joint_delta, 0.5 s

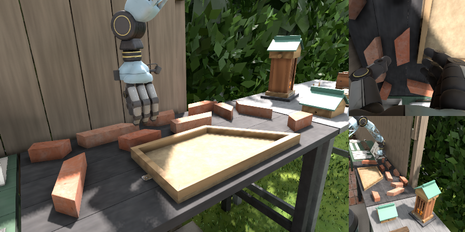R joints 44 46 24 94 -24 46 -140, 696 -331 131, -1 0 -100, -65 76 1, 82, tips 0 -54 176, 30 51 178, 0 51 178, -30 51 178. Torso joints 503. Base. Camera 471 365 363, 13 -94 -33, -99 -13 -4

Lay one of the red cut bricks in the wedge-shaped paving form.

R504529498489481481472501t500500500i500500500m500500500r500500500 B500500500
